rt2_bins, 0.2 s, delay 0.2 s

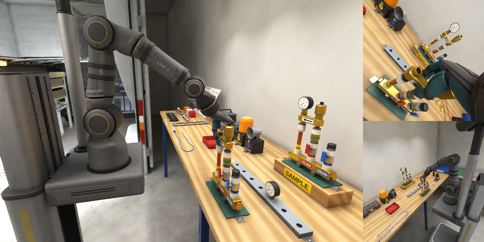R 458 -72 207, 0 -11 -99, 100 0 0, 26, tips 13 19 104, 20 57 106, 5 57 105. Base. Camera 188 -637 447, 20 94 -27, 98 -21 -1

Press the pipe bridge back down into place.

0 128 128 126 128 128 128 190 128 128 128 128 128 128 128 129 128 128 128 128
